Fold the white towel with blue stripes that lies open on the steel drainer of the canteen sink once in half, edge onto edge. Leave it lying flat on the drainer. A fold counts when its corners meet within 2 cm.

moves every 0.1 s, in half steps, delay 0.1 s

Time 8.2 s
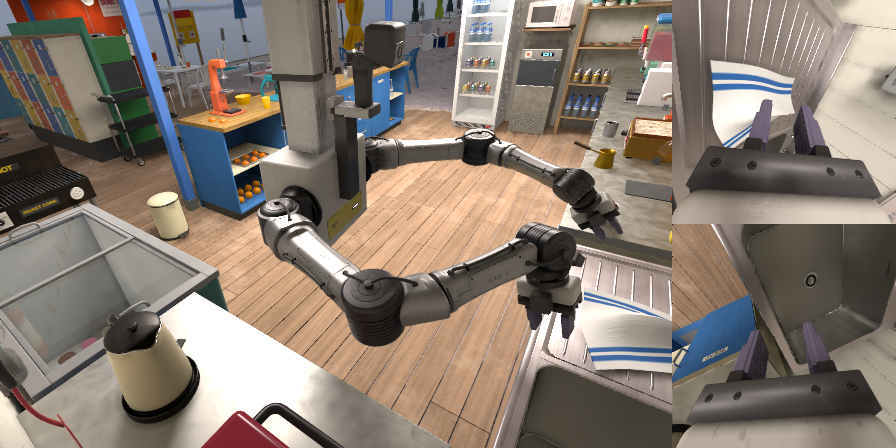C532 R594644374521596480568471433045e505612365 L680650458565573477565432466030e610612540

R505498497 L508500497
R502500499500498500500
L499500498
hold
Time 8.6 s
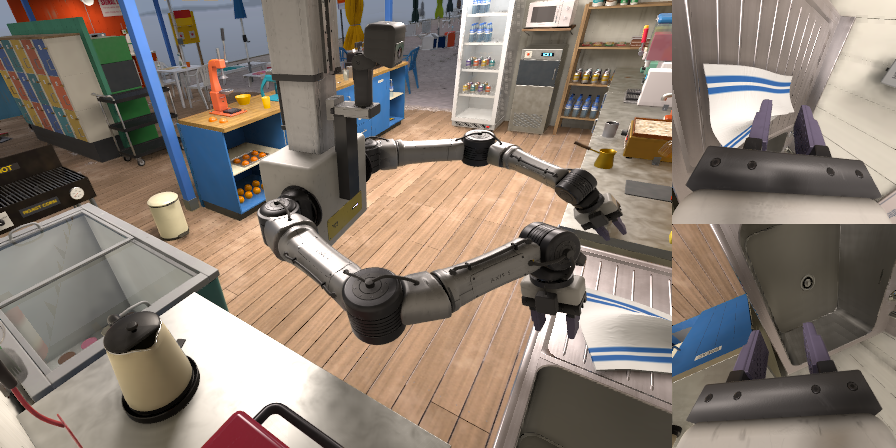C532 R595643373522596480571471436045e506612365 L682650458566571475562430463030e610613540

hold
hold
R500502500 L500504500
R500512500e500510500 L500512500e500514500
R500526500e500524500 L500526500e500528500
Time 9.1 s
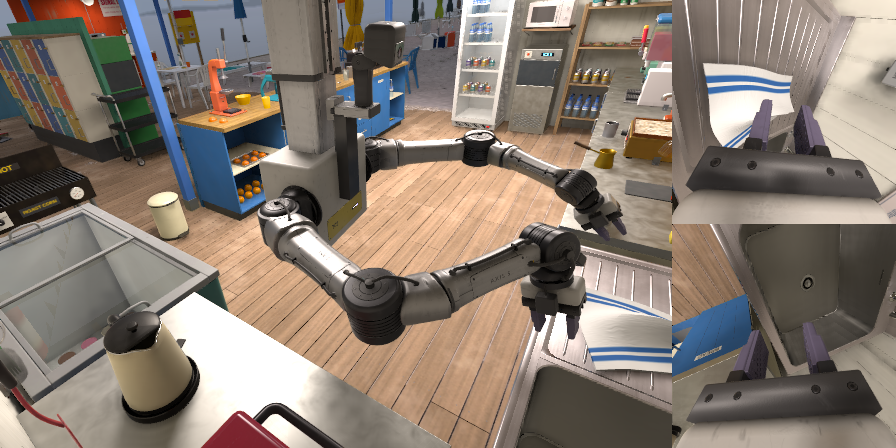C532 R595644373522596480571471436045e506612365 L682650457566571475562430464030e610613539

R500540500e500540500 L500542500e498540501
R500550500e500548500 L500550500e500548500
R500556500e499552498 L500556500e498550501
R500548500e500542500 L500548500e498542501
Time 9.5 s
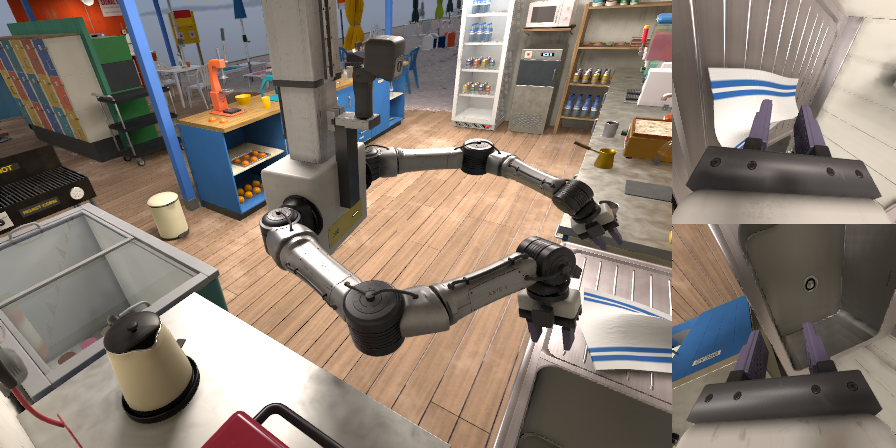C532 R595653373522596480571471436045e506619365 L682659457566571475562430464030e610621539

R500544500e500542500 L501546502e498542501
R500544500e500546500 L500542500e499548503
R500544500e500546500 L500544500e500548500
R500542500e500542500 L500542500e500542500
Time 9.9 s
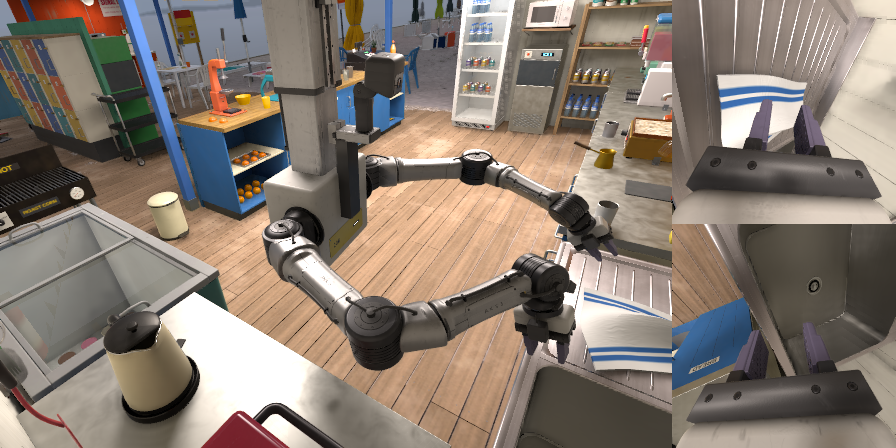C532 R595662373522596480571471436045e506629365 L682669457566571475562430464030e610630539

R500536500e500536500 L500536500e500536500
R500538500e500538500 L500538500e500536500
R500540500e500542500 L500540500e500540500
R500546500e500546500 L500546500e500546500
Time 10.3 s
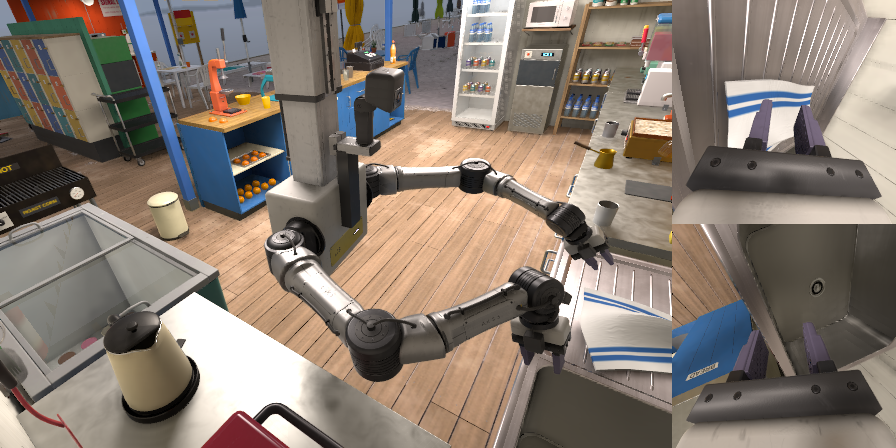C532 R595670373522596480571471436045e506637365 L682677458566571475562430463030e610638539

R500538500e500540500 L500538500e500540500
R500534500e500534500 L500534500e500534500
R500526500e500530500 L500526500e500530500
R500516500e500522500 L500516500e498522501
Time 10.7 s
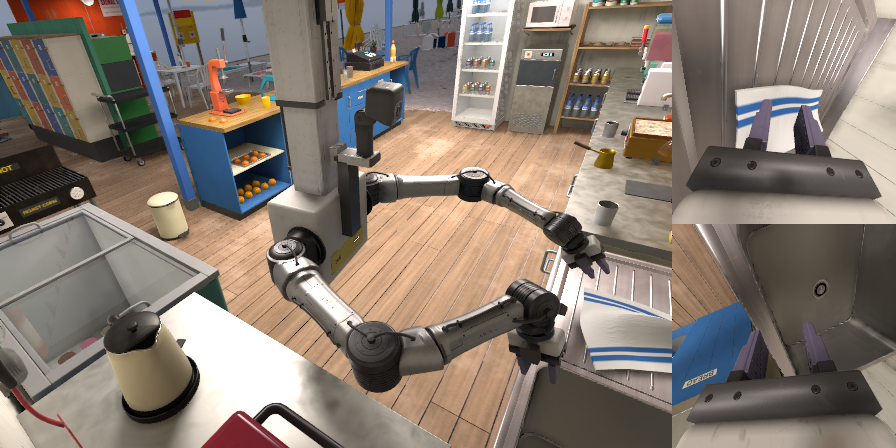C532 R595678373522596480571471436045e506645365 L682685457566571475562430464030e610646539

hold
hold
hold
hold
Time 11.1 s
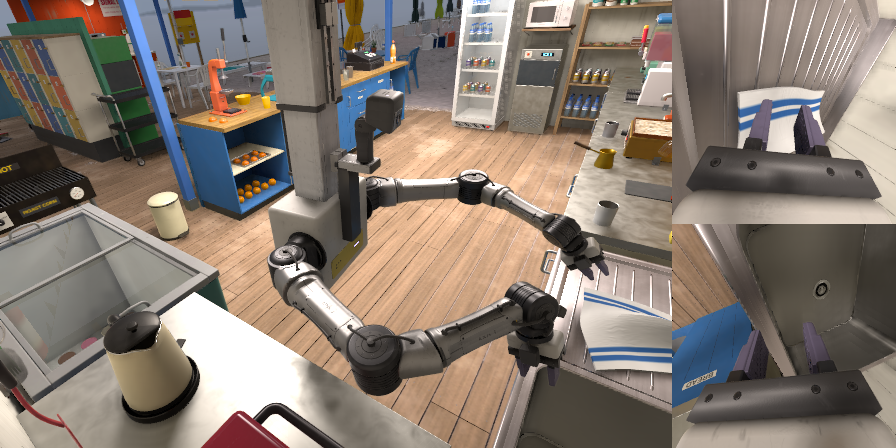C532 R595679373522596480571471436045e506648365 L682686457566571475562430464030e610649539

L500506500
R500502500 L505520497
L510536493500502500500
L511544491
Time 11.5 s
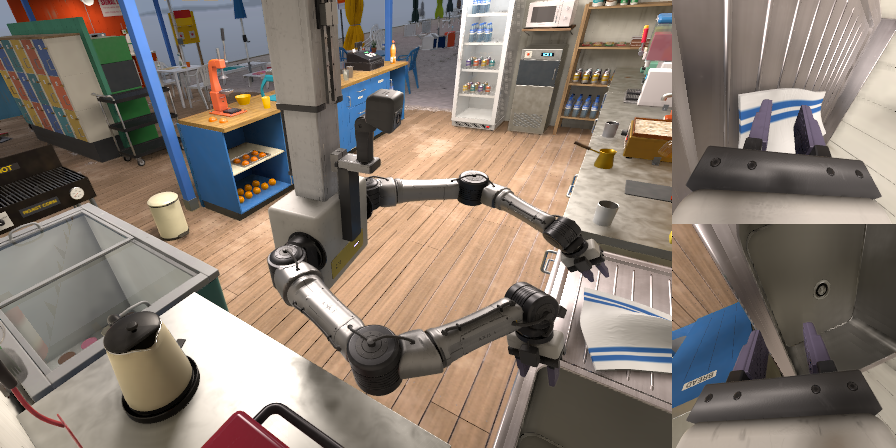C532 R595679373522596480571471436045e506648365 L682689457566571475562430463030e610650539

L507540493
L503534498
L501530502
L500526500
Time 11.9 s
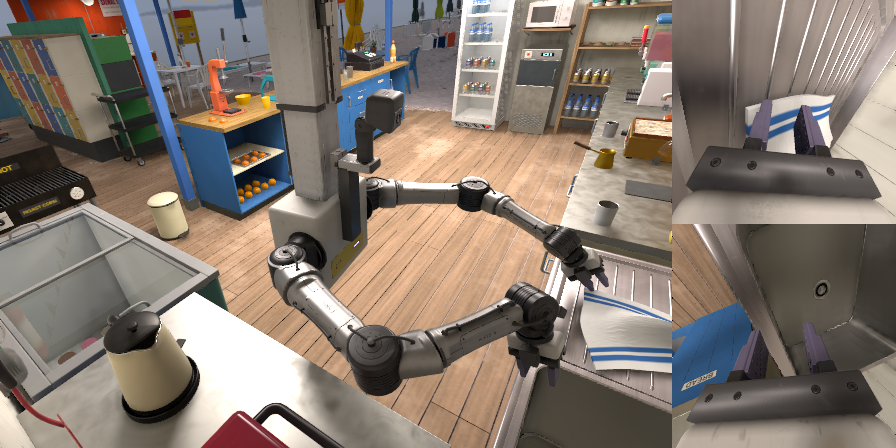C532 R595679373522596480571471436045e506648365 L684696456565571475562430463030e610654536

L500522500
L500514500
L498514501
hold
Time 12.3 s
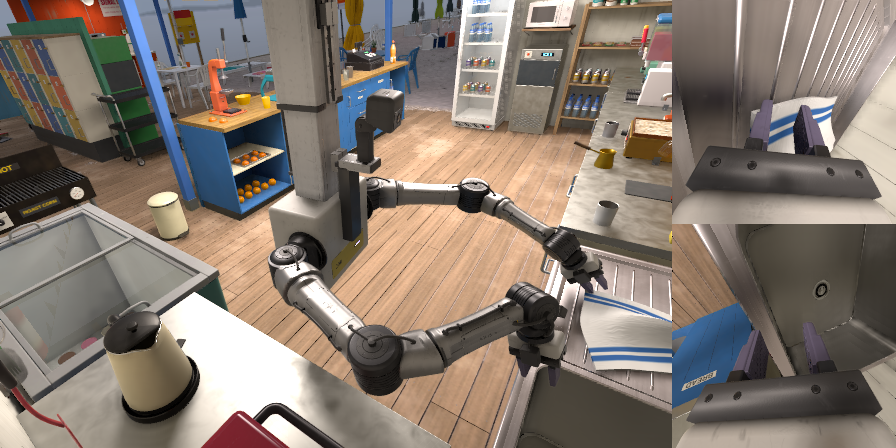C532 R595679373522596480571471436045e506648365 L684698456565571474561430463028e610656536

hold
L495510515500498500500
L493508529502496499500
L489506548501494497500
L486506559501494497500
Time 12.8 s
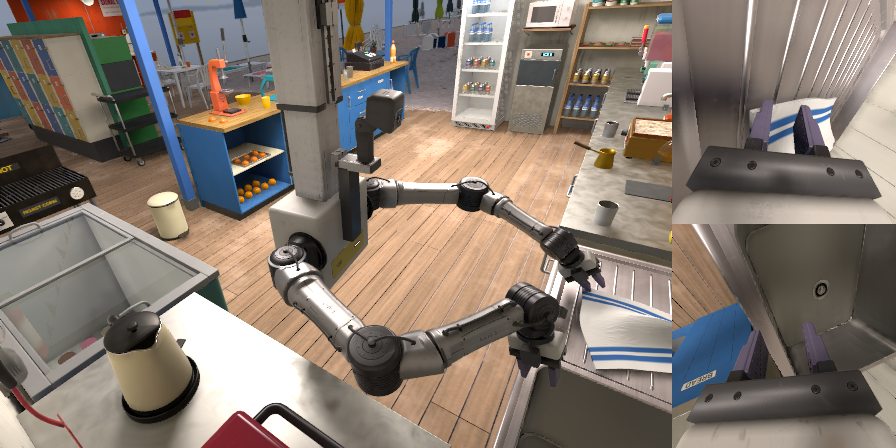C532 R595679372522596480571471436045e506648365 L683698459566570475562429465029e610656539

L490508557501494497500
L493508543
L494508523500498500500
L496508512
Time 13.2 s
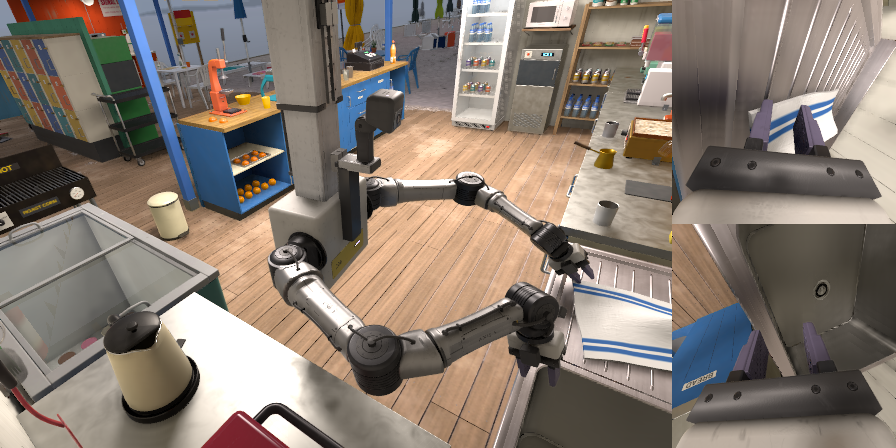C532 R595679373522596480571471436045e506648365 L681698468568569476561428467029e610656550

hold
hold
hold
L506508513
L514508524e499492510
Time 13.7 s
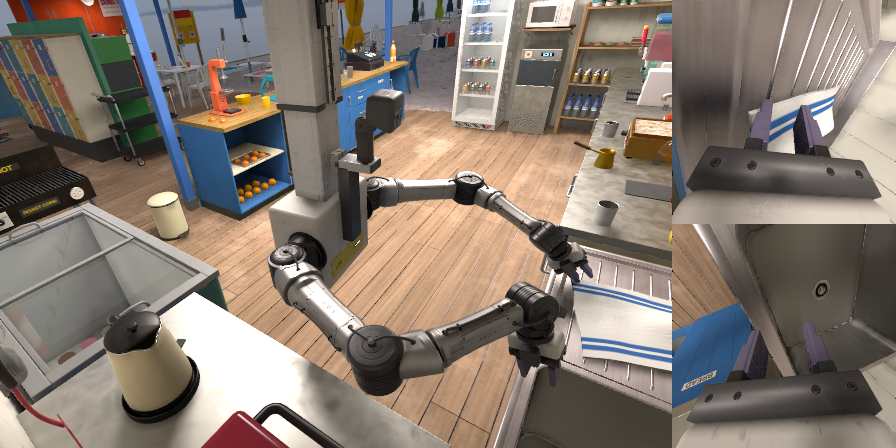C532 R595679373522596480571471436045e506648365 L681698469568569476561428468029e610656551

L526508540e499494517
L535508549
L530508545
L520508535
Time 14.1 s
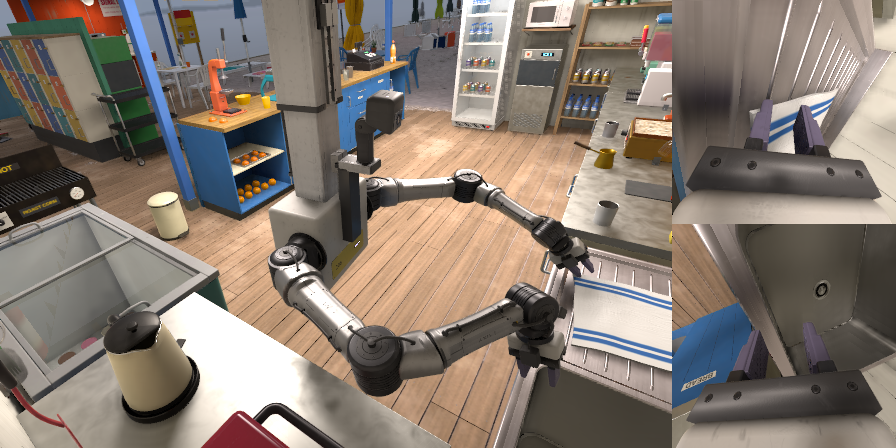C532 R595679373522596480571471436045e506648365 L686698476568569476561428468029e610655554

L510508519
hold
hold
hold
L491508489503502501500
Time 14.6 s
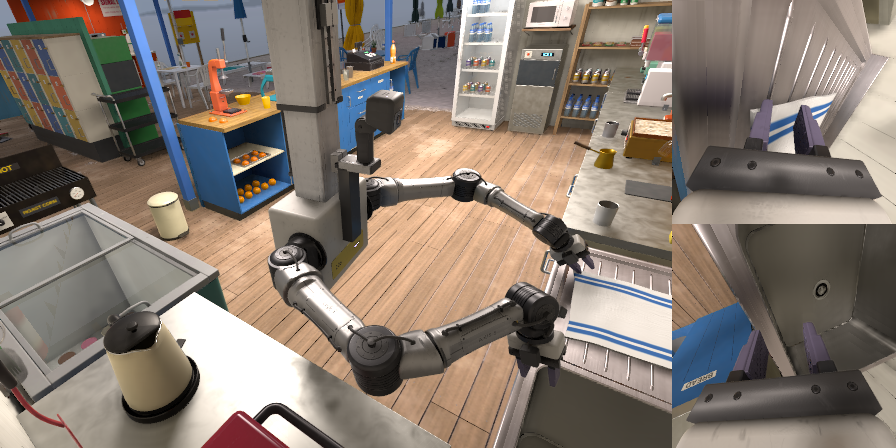C532 R595679373522596480571471436045e506648365 L688698479568569476562428468029e610655556

L477508472503504501500
L463508450503506501500
L451508436504508502500
L446508428502510503500
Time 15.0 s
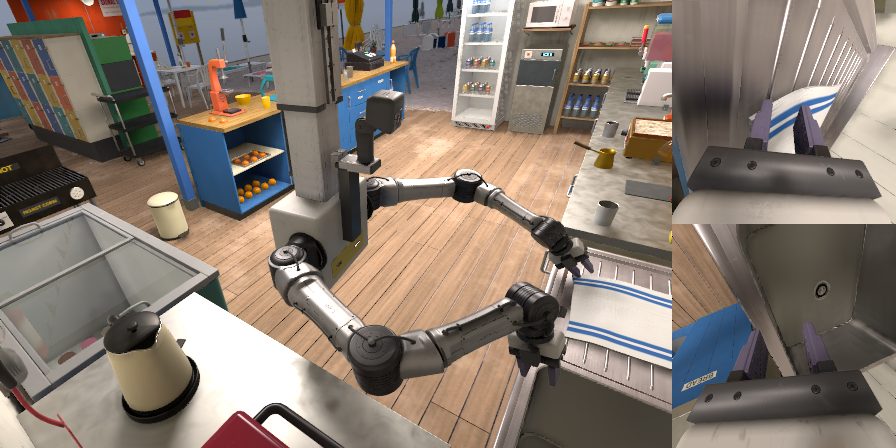C532 R595679373522596480571471436045e506648365 L684698473568569475561428465029e610655554

L443508425502510503500e501498461
L446508428502510503500e502494456
L446508428502510503500
L447508430502510503500
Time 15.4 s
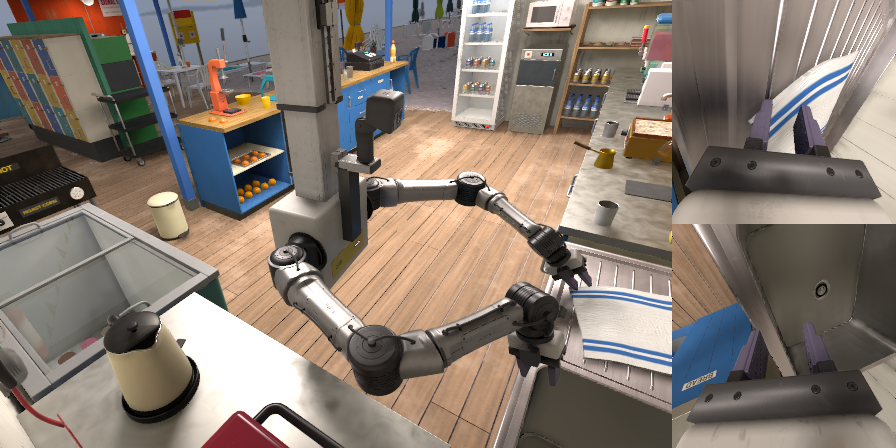C532 R595680373522596480571471436045e506648365 L674698458565571471559430460029e610654546

L444508429502510503500
L444508426502512503500
L444508426502512503500
L444508426502510503500
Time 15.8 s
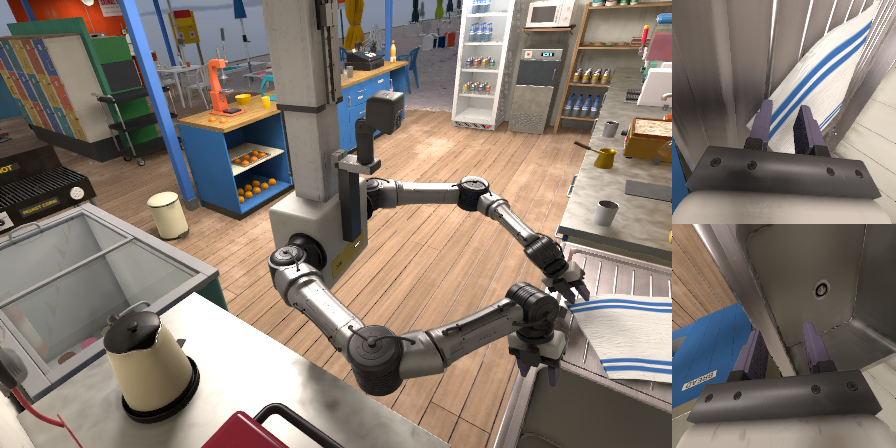C532 R595679373522596480571471436045e506648365 L663698444561572467557431455029e610655537

L444508429502510503500e492496441
L446508428504510502500
L447508430504510502500
L447508427502510503500
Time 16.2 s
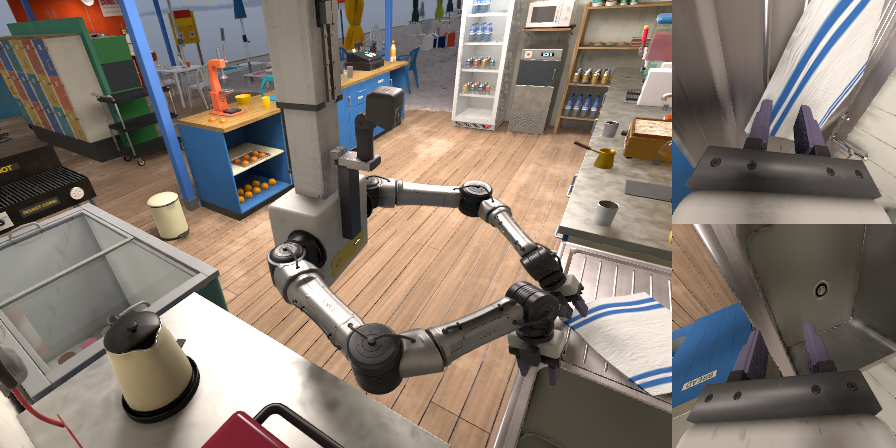C532 R595679373522596480571471436045e506647365 L653698429558574465555433450029e609654526

L446508425502510503500
L447508423501512502500
L449508426503510501500
L458508439503508501500
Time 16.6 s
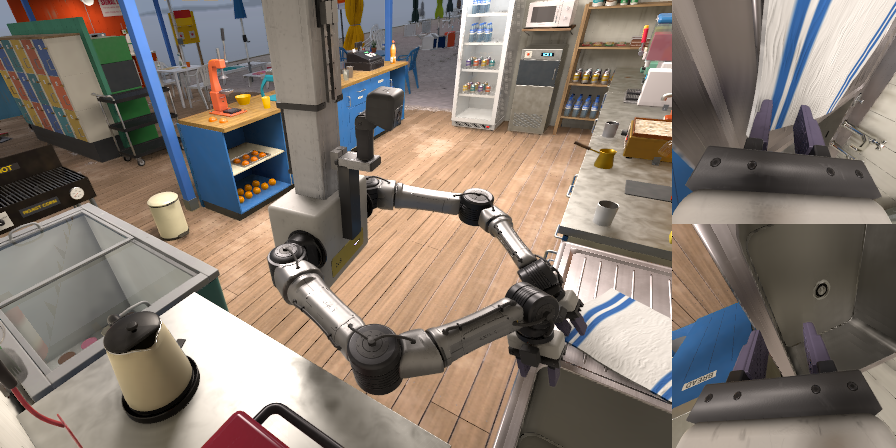C532 R595679373522596480571471436045e506647365 L644698415554575461552434446029e605655514

L468506454501506502500
L482494476501504502500e491490475
L494478494
L508460516504498502500
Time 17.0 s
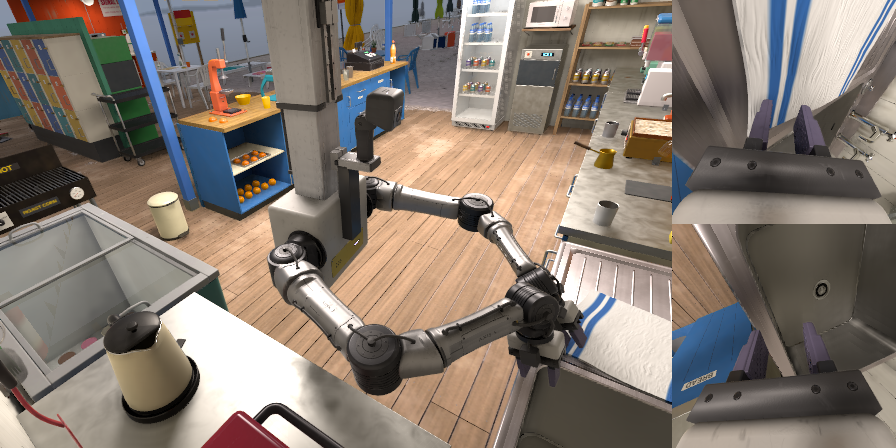C532 R595680373522596480571471436045e506647365 L638698407552576460551435443030e602655506

R501500502 L520450535507494507500
R510502508 L534462547507490510500
R519504518 L539480556508490512500
R532508534 L546494566508488516500
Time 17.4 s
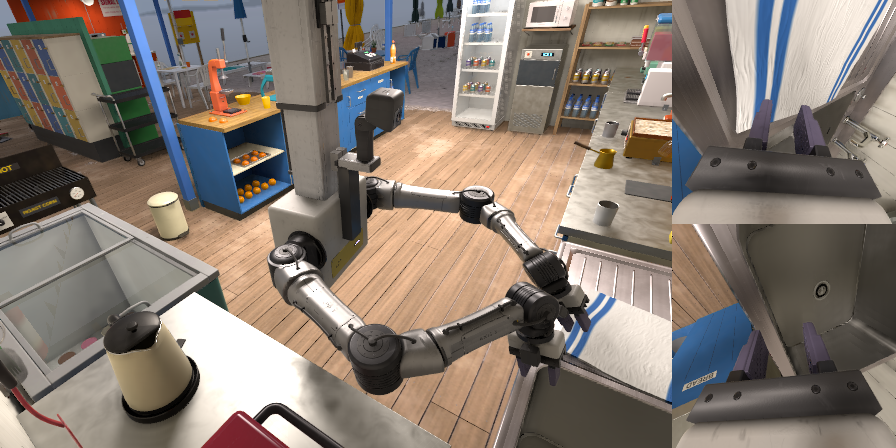C532 R596680374522596480571471436045e506647365 L643690414550580466557440443030e604650509

R546512549500502500500 L552492571509488518500
R561514560501504502500 L556494578508486519500
R569514569 L558496581508486519500e511490538
R573514574503502501500e574504569 L557498580508486519500
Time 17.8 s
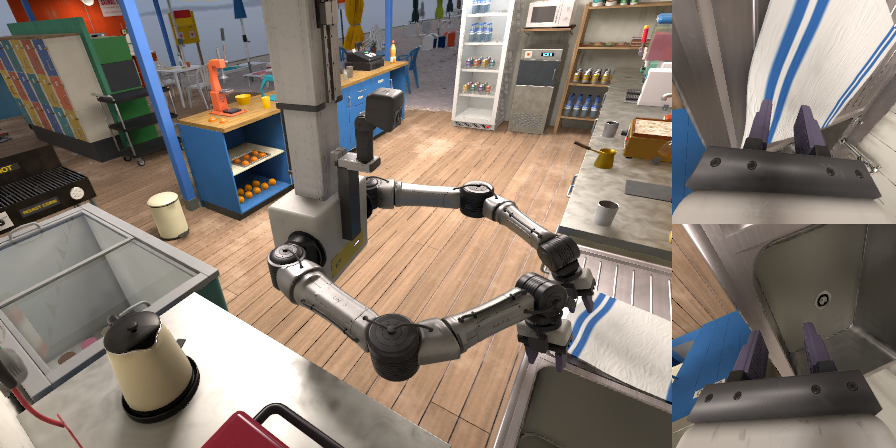C532 R606682384520596480570472434045e516648372 L653688429541587475569452446030e606649517

R574516576e574496576 L556496578508486519500
R576512575500504500500 L553496573508488519500
R572518573 L550502568507488517500
R563514566500502500500 L542500561505490516500
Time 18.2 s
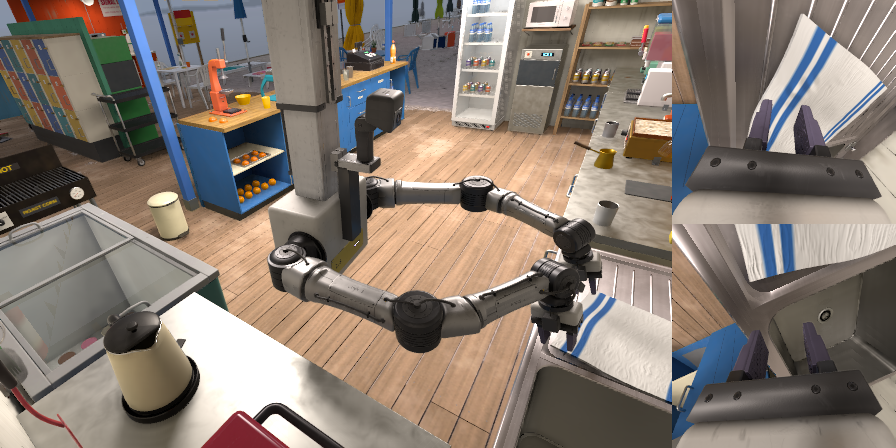C532 R621685399519596481569473433045e531648388 L664688445531593483579464450030e608647523

R552512554502502499500 L536500551504490514500
R539508537 L525500534504494509500
R525506524 L516500521503496505500
R512502511500500500500 L507500510
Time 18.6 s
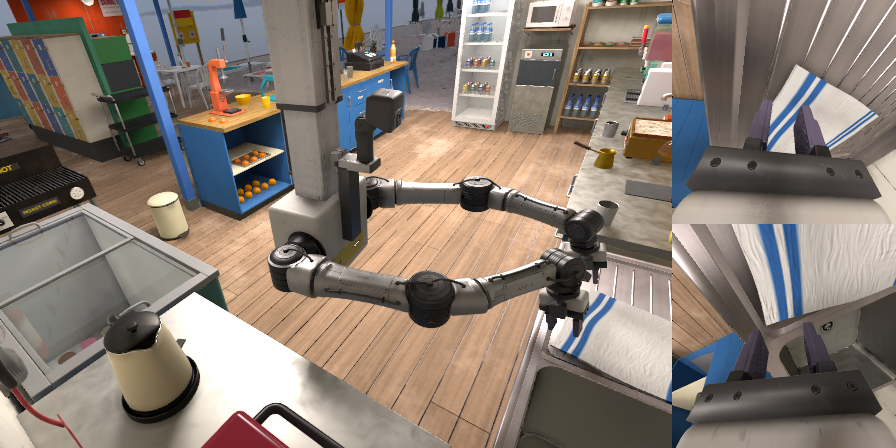C532 R631687410519596481568473432045e541649405 L671688454524596487585473454030e608647523

hold
R500500500
hold
hold
R514504496494488494500 L523504485492510488515
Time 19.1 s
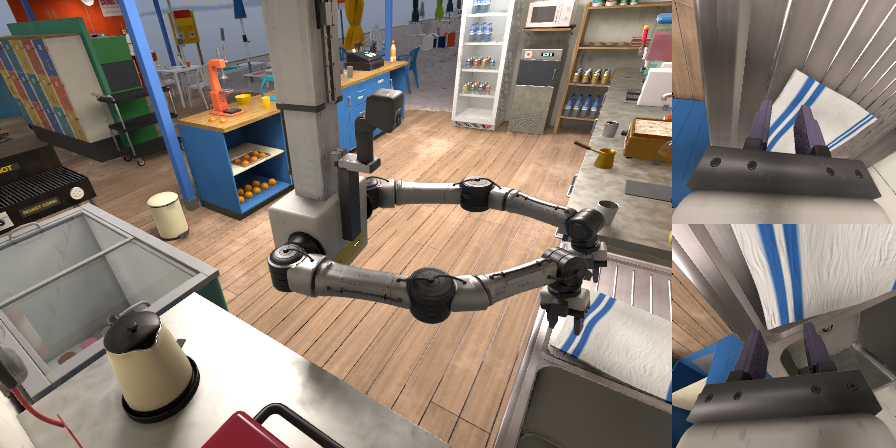C532 R632687411519596481568473432045e542649408 L671688455524596487585473455030e608647523

R528508491490478488500 L547506469483522478500
R529514490488474486500 L552512463481526474500
R528518491488478486500 L547514466485524477500
R522522493491480489500 L539520472487520480500
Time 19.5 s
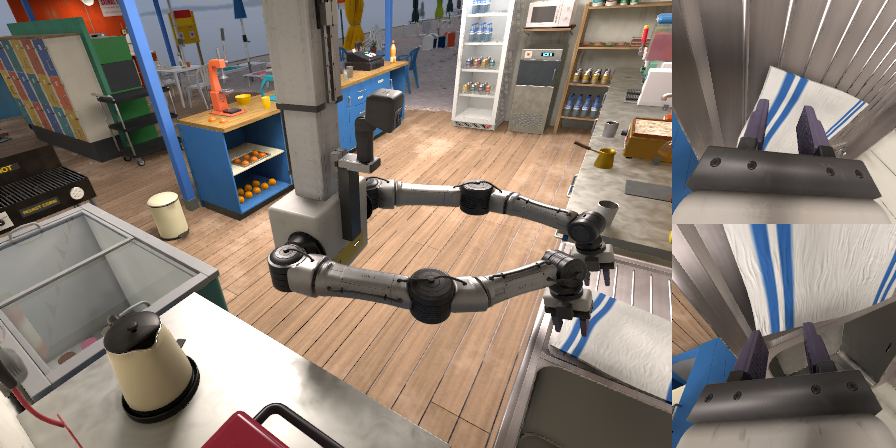C532 R636689409528594479574465442045e542650408 L679689451532592476575460448041e607650521

R518524495493484490500 L532522476487516484500
R512526497496490493500 L523524485491510489500
R508528497497494495500 L514528488495506492500
R504532499 L507532496
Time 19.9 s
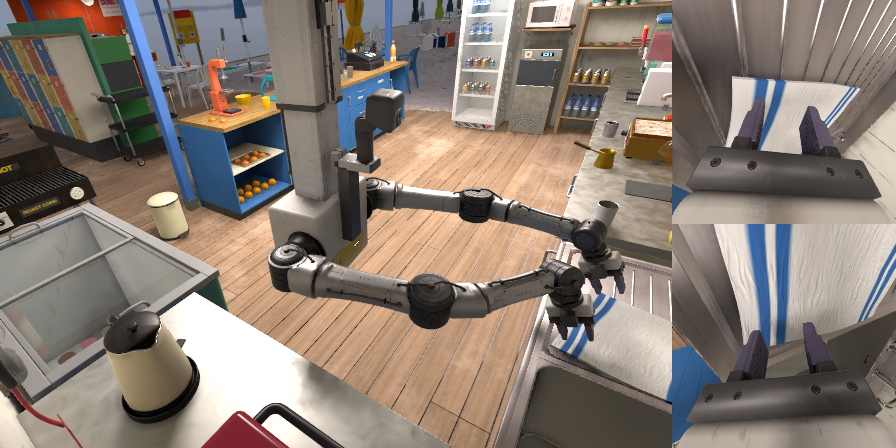C532 R640694408536590478577457453045e542654408 L685693446539585465564448444045e606655516

R502534499 L502534499
R500524500 L500522500
L498510501
R504504495 L487512513503500505500
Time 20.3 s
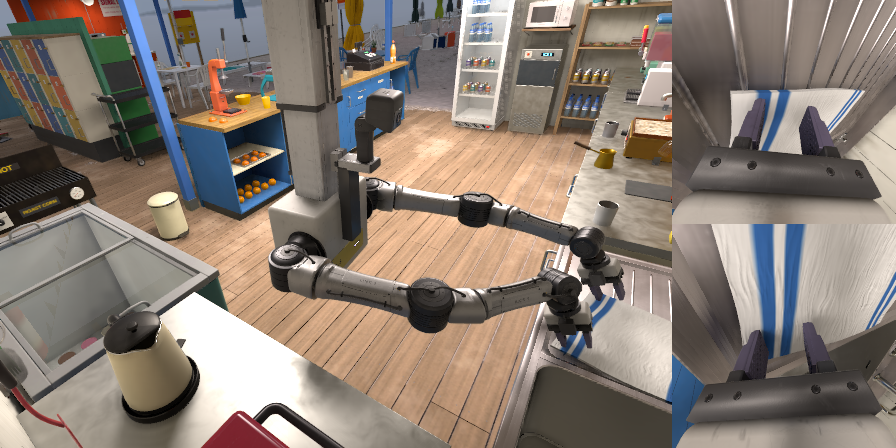C532 R640699408538590478577456454045e542657408 L686698445540584463562446444044e605658515

R509504492 L475512528508500509500
R513504491 L469514540512500511500
R513502491 L469512540514500515500
R508490495503500505500 L477498527513500516500
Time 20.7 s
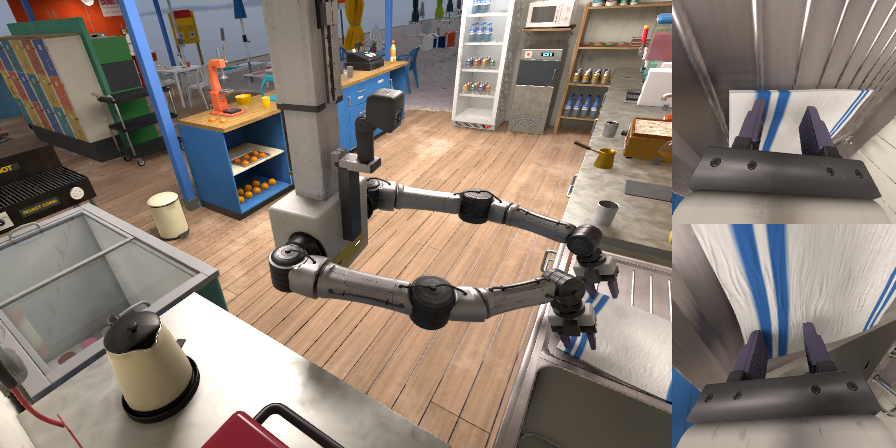C532 R642699407537590478577456454045e543657411 L683699449536587467564451441044e607657522

R501476497505500508500 L487484513512498514500
R489468505508506512500 L489472509509494511500e498472487
R477468513508516512500 L484468515509486511500
R464472526508524512500 L473470525510476512500
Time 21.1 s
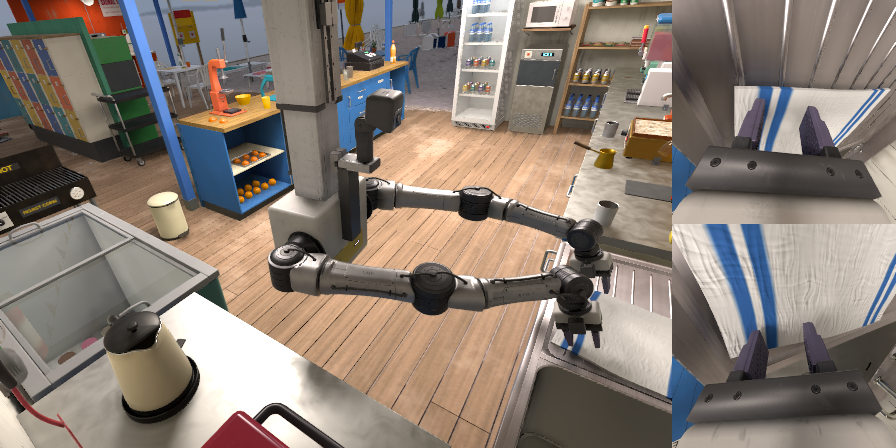C532 R643696406532593480579462451045e546654419 L679696453528592475570462439045e607654521

R453478531508528512500 L466478532510470512500
R455484527507528510500 L467482529507472510500
R468488521507522507500 L474488522504480507500
R483494511505512504500e494490487 L487494513502490503500e503496515
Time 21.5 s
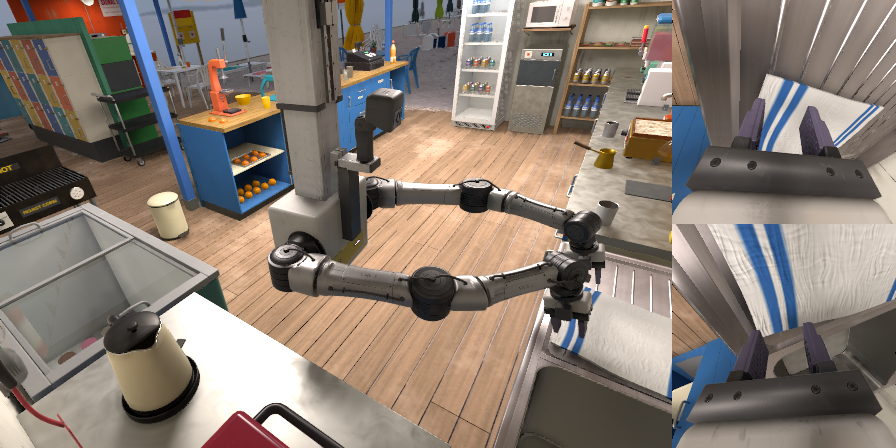C532 R635691412522596480571471436045e543652411 L673691458525596485582471451045e609650527

R493496504 L496498505501496502500e501496504
Le501492497
hold
hold
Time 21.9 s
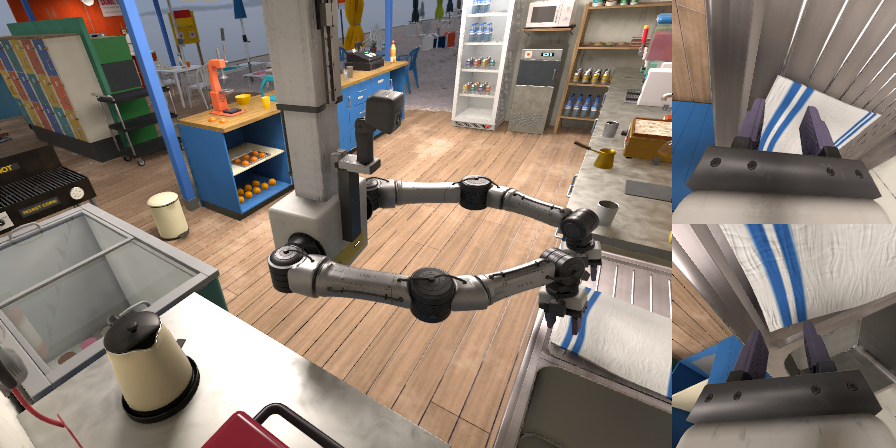C532 R632690413519596481568473432045e543650410 L671690460524596487585473455045e609649529

hold
R517506493493486493500
R536510489487472484500
R542516487485468481500
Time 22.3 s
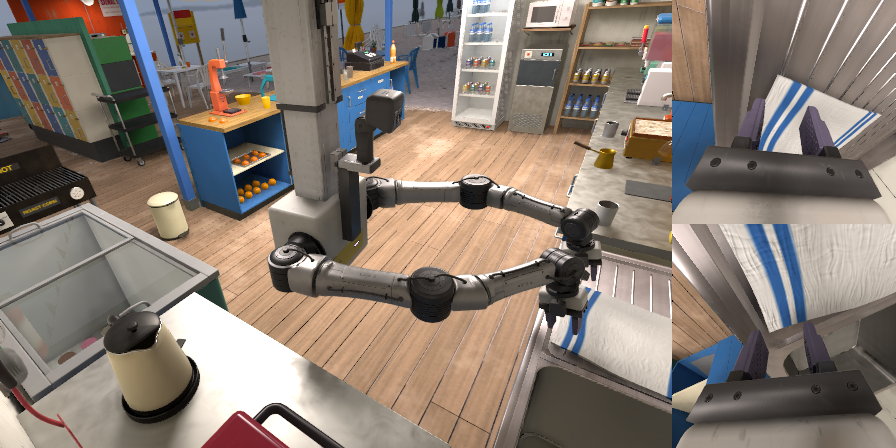C532 R633690413521596480570471434045e543650410 L671690460524596487585473455045e609648529

R535518491487474484500
R524522493491482489500
R517526496495488492500
R508532497
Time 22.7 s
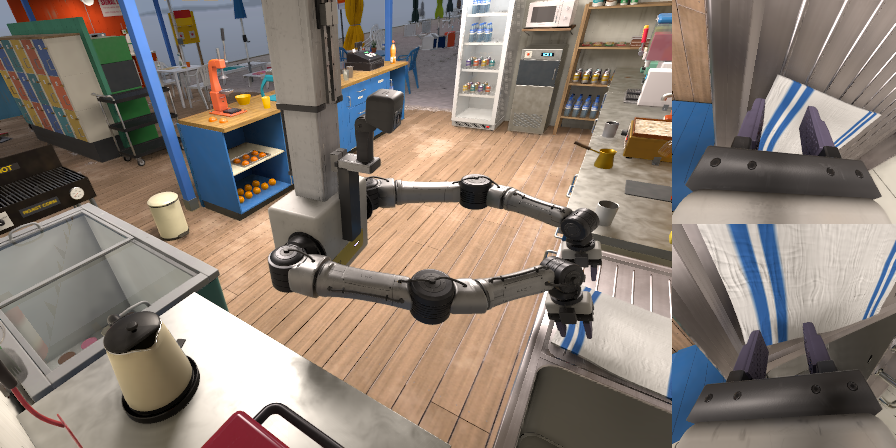C532 R641694411535591478577458451045e543653411 L671690460524596487585473455045e609648529

R502534499499498498500
R500522500
R502510499
R502504489
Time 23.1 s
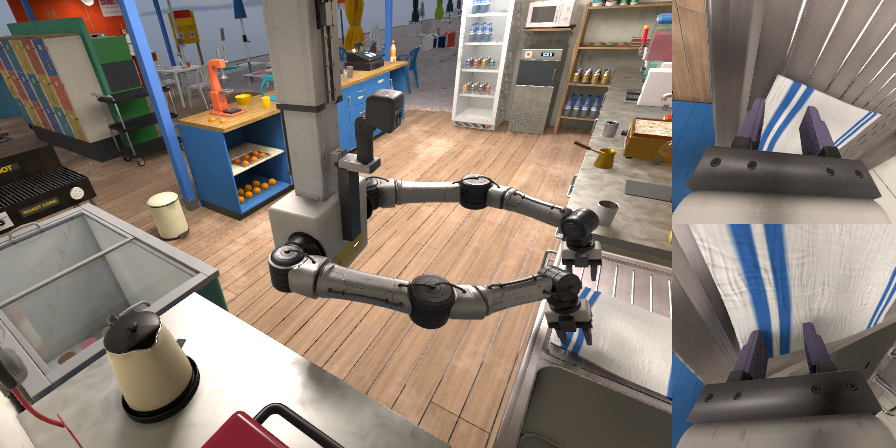C532 R642699410538590477577456454045e543657411 L671690460524596487585473455045e609648529

R505504478499500498500
R505504468
R507500467
R505490478502500503500
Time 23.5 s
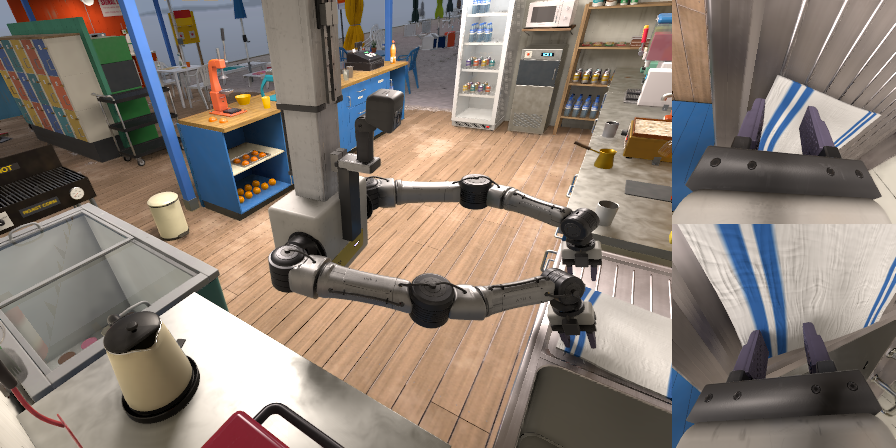C532 R643699407538589477577455454045e543657411 L672690460524596487585473455045e609648529

R502476492505502508500 L500500500
R491468508508508512500
R480468518509514513500
R466474525509524513500
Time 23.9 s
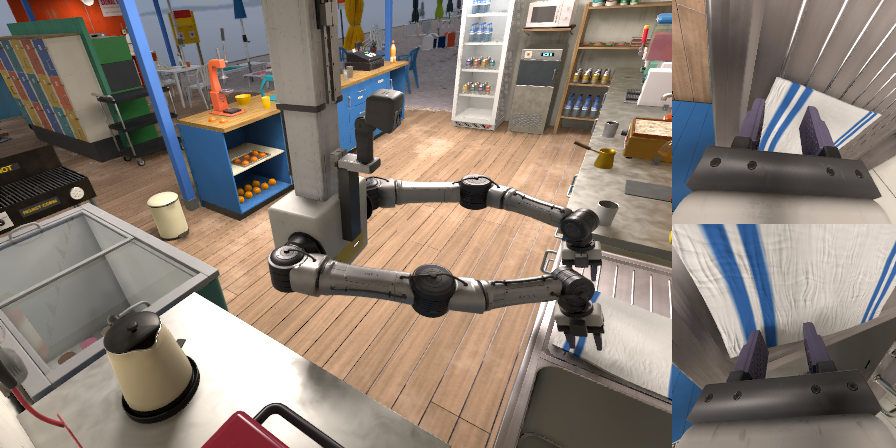C532 R643695405533592480578461451045e546654417 L672690460524596487585473455045e609648529

R458478530509530513500
R462482530509526511500
R472486523507520507500
R485494514503512505500
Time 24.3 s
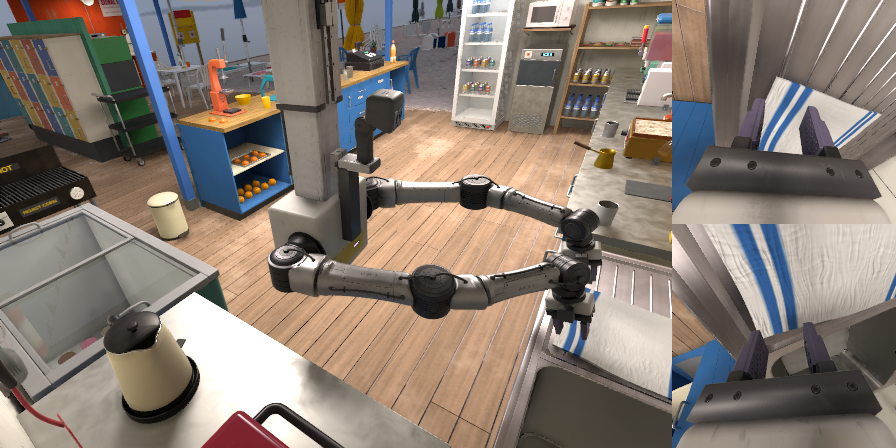C532 R635691410522596481571471436045e544651413 L671690460524596487585473455045e609648529

hold
R498500501
hold
hold
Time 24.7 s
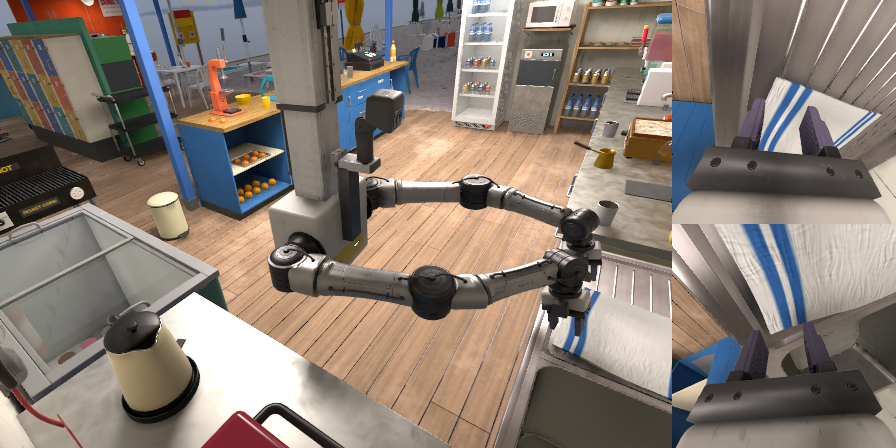C532 R633690412519596481568473432045e544651412 L672690460524596487585473455045e609648529

hold
R493508493503500501500 L506506506501506502500
R486516485504498502500e489506472 L514514510502510503500
R485526484504498502500e491508472 L514526510503508505500
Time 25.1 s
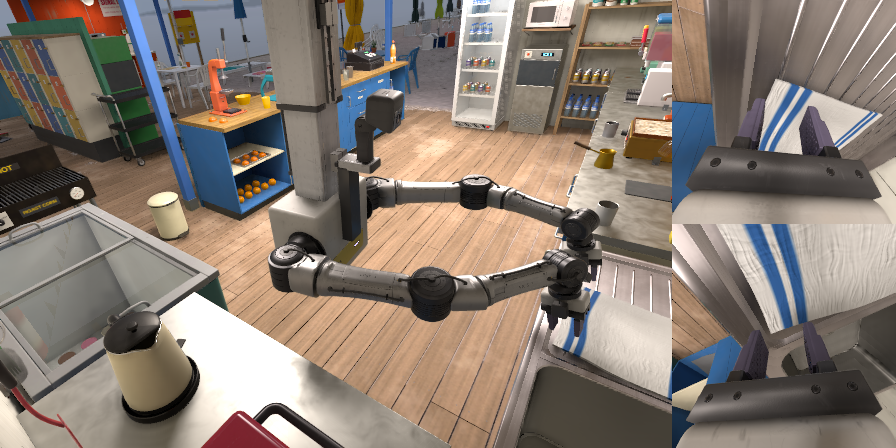C532 R633691411518597482568474432045e543651411 L672691461523597487584474453045e609649529

R491530489503496505500 L509532506503504505500
R496544498504494507500 L504542507504498507500
R501548502506492506500 L502546506504492507500
R501542502 L499542503502492503500
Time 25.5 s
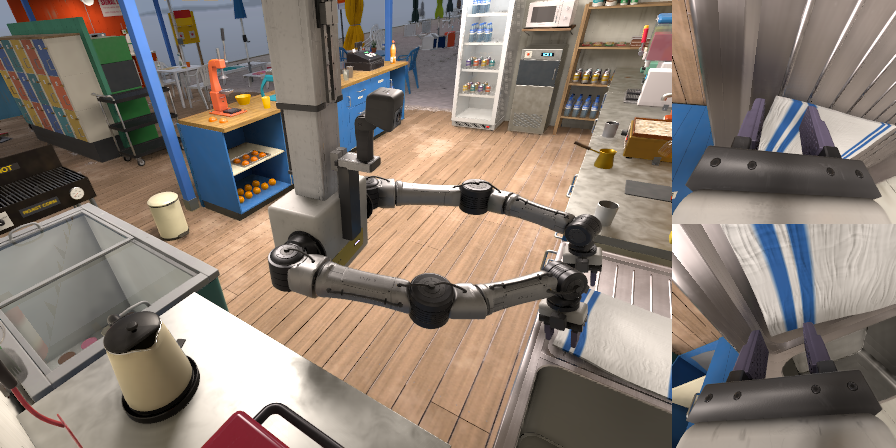C532 R631698409515598485572479433045e542654408 L674698462518598489584479451045e609651526

R501526497501502502500 L500528500
R501512494500516500500 L506512494
R503504491500528500500 L511508488
R508502487499524498500 L517506482
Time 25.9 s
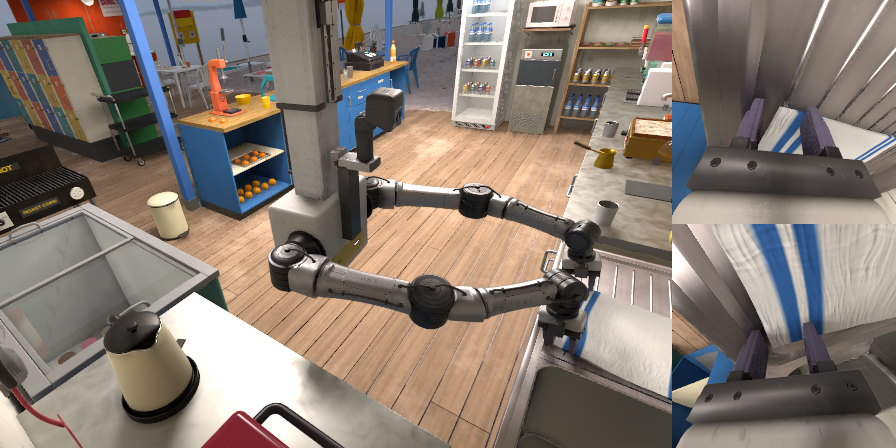C532 R631702409514598486568480429045e543657410 L674702462517598491586481453046e608654524

R515498486498512497500 L519502478497500495500
R519492485492502491500 L521496477492500488500
R519484485485496488500 L519490478489502483500
R517480486483486485500 L514484481488512482500
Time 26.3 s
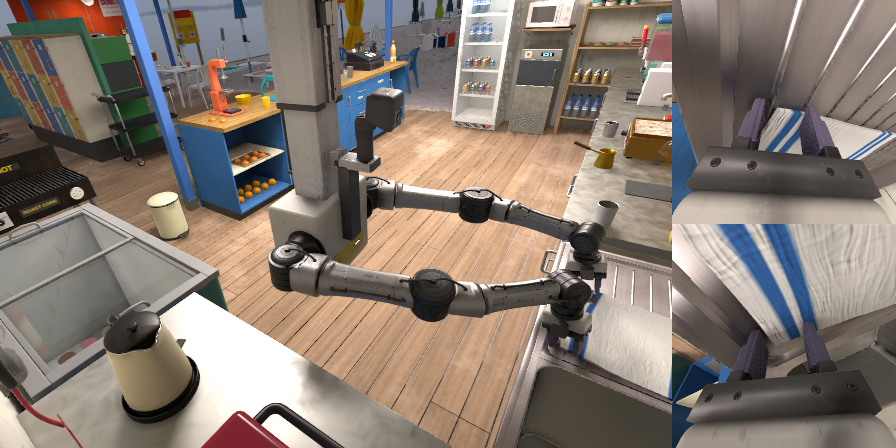C532 R634702406516597482562476425045e545656415 L678702459520597488585477453045e606654517

R517484489483478485500 L511482483487522480500
R516488492485472484500 L511484483487528480500
R516488495485470484500 L509490485485532481500
R513492494486468483500 L506492487485534481500
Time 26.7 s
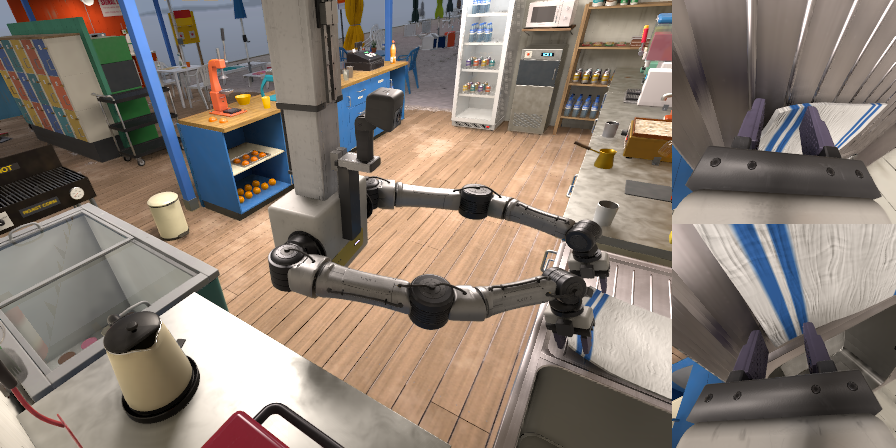C532 R637698404530592475570461440045e542656409 L680699455530592476573461443045e608655523

R512494497488466482500 L502494489485534484500
R511496498490466481500e476504453 L502494492483534485500
R510496501490466481500e476500456 L502494489481534486500
R507496500490466481500 L502496492482532488500
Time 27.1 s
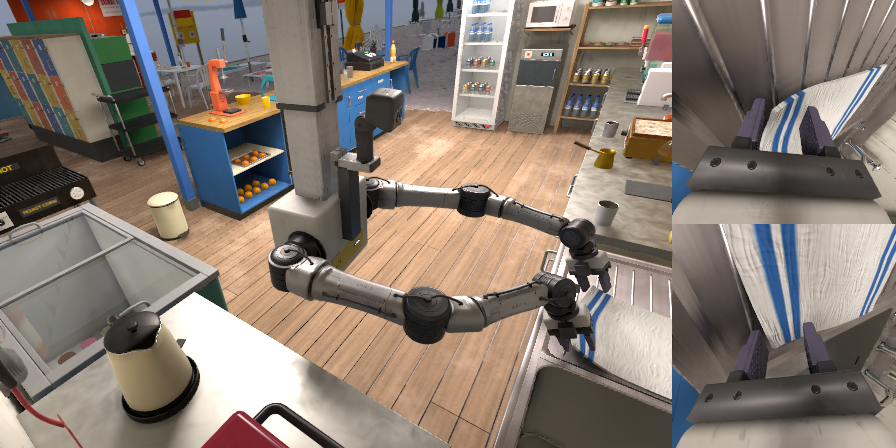C532 R639697404547585476575447461045e538657400 L681697453533585458552447433045e609657531

R506496501491468479500 L500498493481532489500
R503496501493476478500 L498496494479534490500
R503494501495484477500 L498496494479534490500
R500492500492492474500 L499492496475530490500
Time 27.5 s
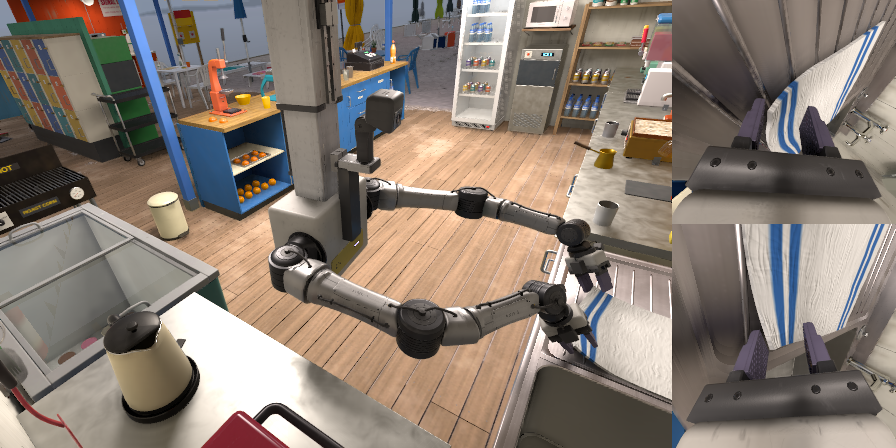C532 R640696404563575482572434480045e533658391 L681696451527575440531434432045e609662535

R499490498492498469500 L498492497470526491500e495528522
R497490499491500465500 L499490498465520490500
R497490499490500463500 L500488500465516490500
R497490499491500468500 L500490500468516492500
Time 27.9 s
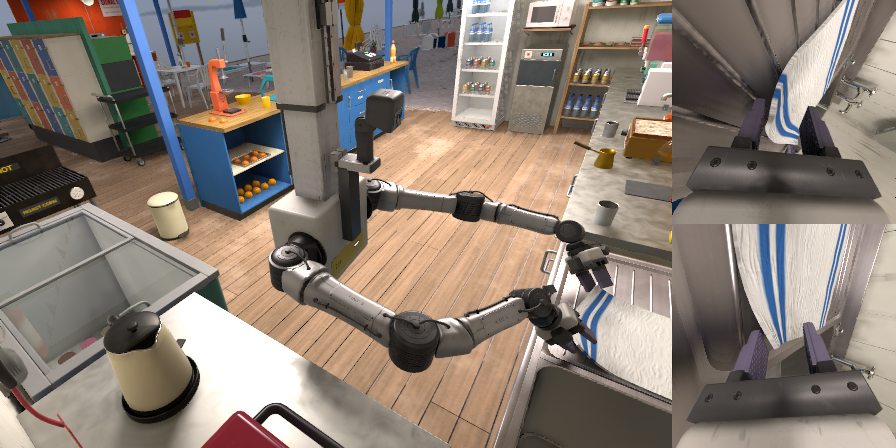C532 R640694404579558480556419485045e528661385 L681694451520558421515419444045e609668539

R499488498493500476500 L499490498475518495500
L501494497484512498500
R502496499499500496500
hold
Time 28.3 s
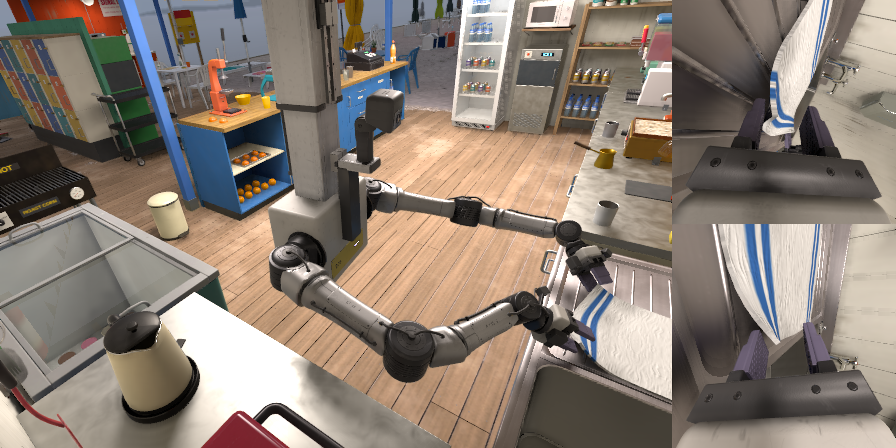C532 R640692404586546478544411489045e525665382 L680693451514545412507411456045e608674539

hold
hold
hold
R502502499506486498500
R504504499512474497500
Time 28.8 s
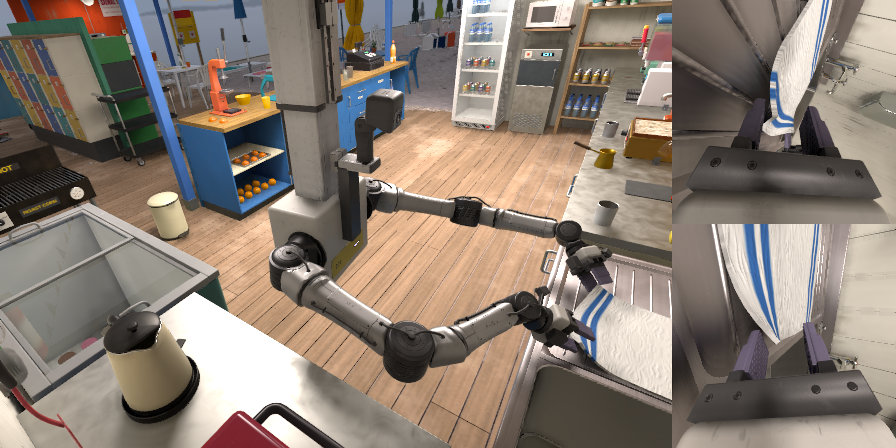C532 R640692404586546478544411488045e525665382 L680693450514545412507411456045e607674539

R505504497516466495500
R504502499516468495500 L499500498
R503500498512476497500
R503498501508486497500
